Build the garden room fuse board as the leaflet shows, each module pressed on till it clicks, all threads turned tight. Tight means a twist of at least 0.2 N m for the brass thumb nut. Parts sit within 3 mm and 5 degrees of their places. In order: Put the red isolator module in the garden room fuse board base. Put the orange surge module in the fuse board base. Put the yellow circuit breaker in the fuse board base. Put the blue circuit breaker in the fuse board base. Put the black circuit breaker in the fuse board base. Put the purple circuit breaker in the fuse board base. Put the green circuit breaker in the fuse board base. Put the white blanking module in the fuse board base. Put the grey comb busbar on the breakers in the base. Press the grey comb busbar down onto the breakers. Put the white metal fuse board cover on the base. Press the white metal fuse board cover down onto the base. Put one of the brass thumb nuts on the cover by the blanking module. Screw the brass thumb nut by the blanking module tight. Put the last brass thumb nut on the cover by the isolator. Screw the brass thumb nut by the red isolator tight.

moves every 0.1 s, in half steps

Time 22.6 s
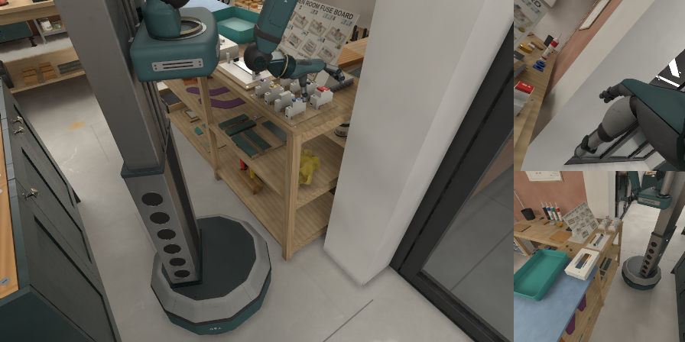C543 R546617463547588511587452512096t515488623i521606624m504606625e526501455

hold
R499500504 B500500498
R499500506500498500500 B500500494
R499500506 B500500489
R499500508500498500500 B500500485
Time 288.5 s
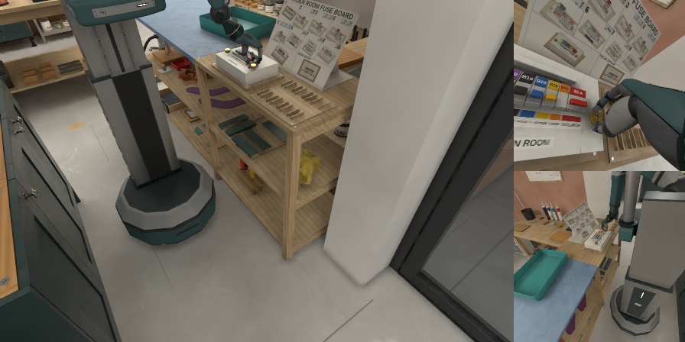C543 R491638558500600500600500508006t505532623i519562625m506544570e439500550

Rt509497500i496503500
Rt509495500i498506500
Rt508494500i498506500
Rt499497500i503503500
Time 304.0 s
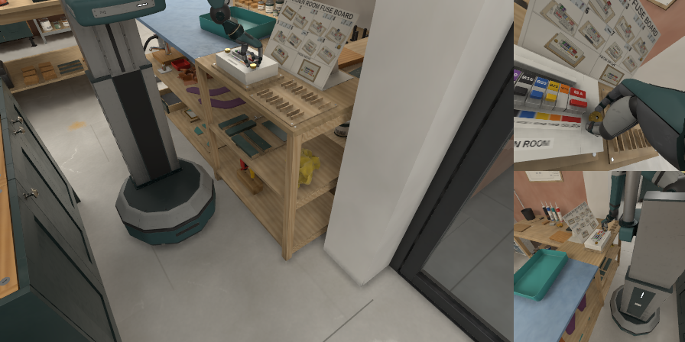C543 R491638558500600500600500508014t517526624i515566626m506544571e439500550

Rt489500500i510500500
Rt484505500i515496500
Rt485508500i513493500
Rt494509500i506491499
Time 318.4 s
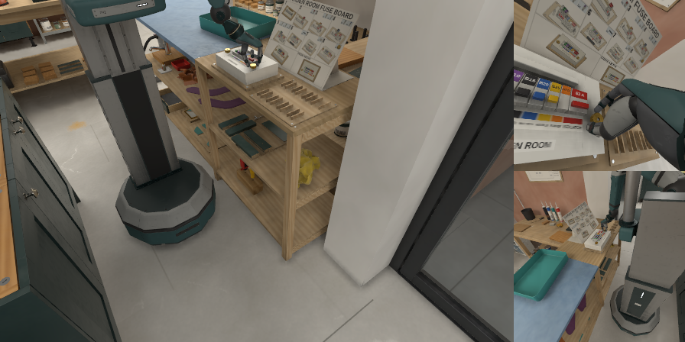C543 R491638559500600500600500509016t515525624i517567625m506545564e439500550

Rt500491500i498511500
Rt500496500m500500506
Ri499501500m500500505
Rm500499505
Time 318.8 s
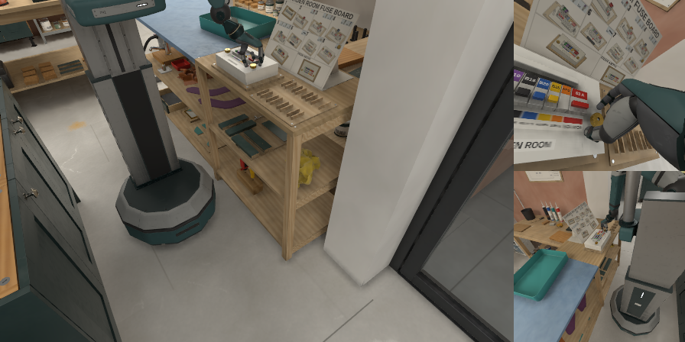C543 R491638559500600500600500509027t515518624i515575625m506544571e439500550

hold
hold
Rm500500501
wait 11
R498500502498496500500
R499500504496494501500
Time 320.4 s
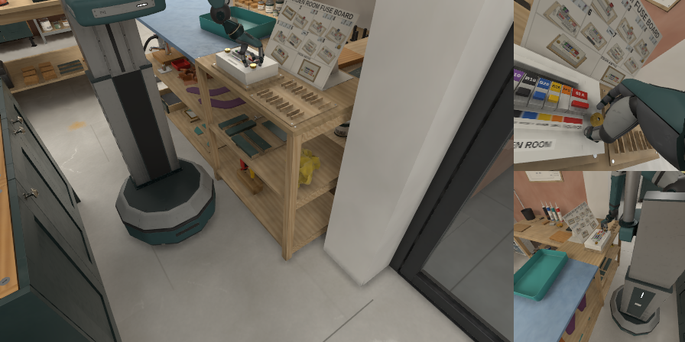C543 R491638559500600500600500509027t515518624i515575625m506543574e439500550

hold
hold
hold
Rt500504500i500496500
hold
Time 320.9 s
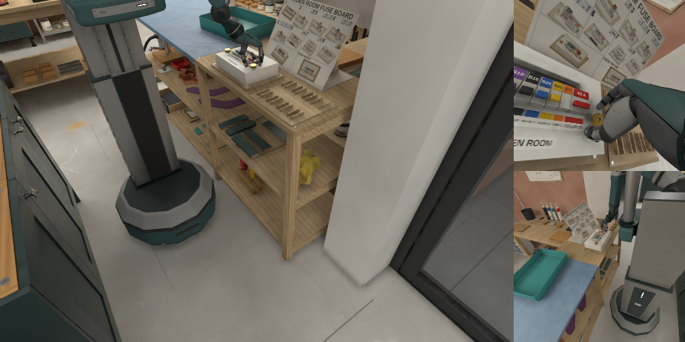C543 R491638559500600498599501512024t515520624i515574625m506543574e439500551

Ri500496500
Rt500504500i500496500
Ri500496500
Ri500496500
Rt500503500i500496500
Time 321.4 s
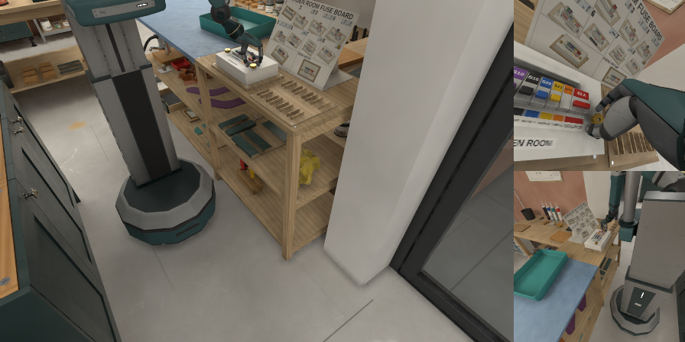C543 R491638559500600498599501512018t515524624i515569625m506543574e439500551

Rt500503500i500496500
Rt500503500i500496500
Rt500503500i500496500
Rt500503500i500496500
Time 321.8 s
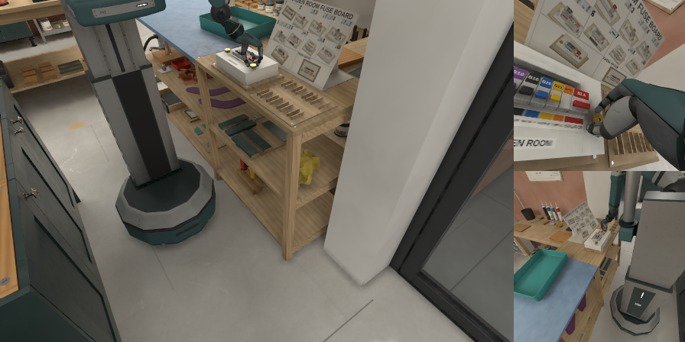C543 R491638559500600498599501512012t515527624i515564625m506543574e439500551

Rt500503500i500496500
Rt500504500i500495500
Ri501495500
Rt500499500i500499500
Rt501508498i502491497m500500499
Rt502517495i503483493m500500497
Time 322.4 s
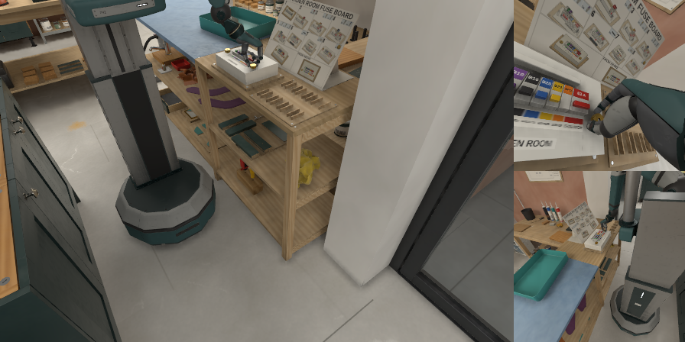C543 R491638559500600498599500512008t515529624i516561626m506544574e439500551

Rt502523492i504477490
Rt502523492i504477490m500500497
Rt502523491i504477490m500500497
Rt502525491i505475489m500500497
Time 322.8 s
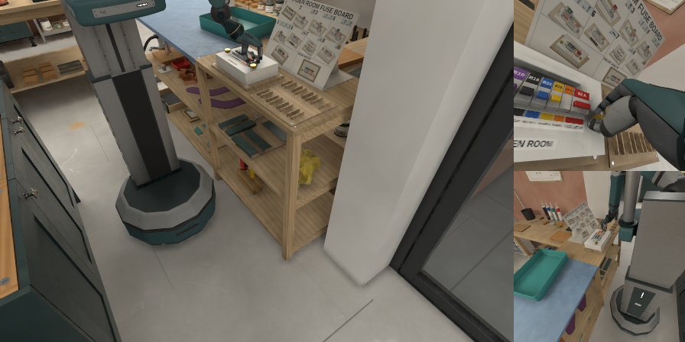C543 R491638559500600498599500512004t516532624i516558625m506544570e439500551

Rt502527489i505473487m500500497
Rt499522490i506473486m500500497
R495498497t497519491i505473486m500500497
R496498499500498500500m500500497
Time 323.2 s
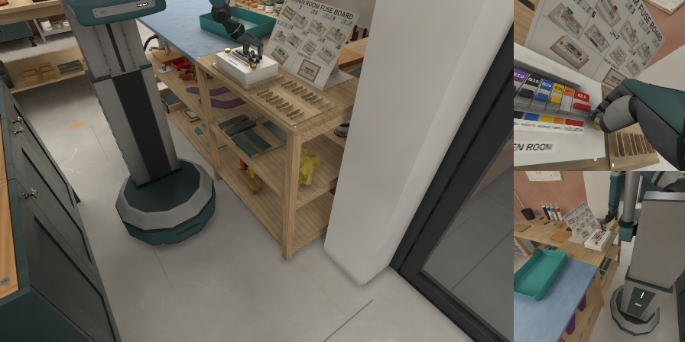C543 R491638560500600498599500512000t522547619i517553624m506544567e439500551

Rt493491505i499501502m500500508
R498500498500500500500t493493505i499500502
R498500498
Rt494497503i500501500
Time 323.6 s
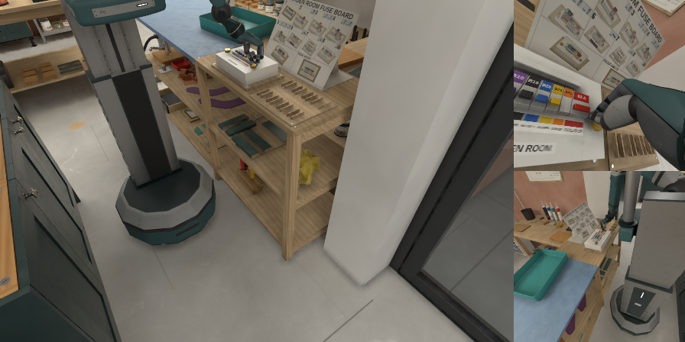C543 R492637560500600498599500513000t521545623i516556627m507544574e439500551

R498502498t495500500i502490497
Rt496512495i504478491m500500497
R498502500t498522488i506467484
Rt499525486i507466482m500500497
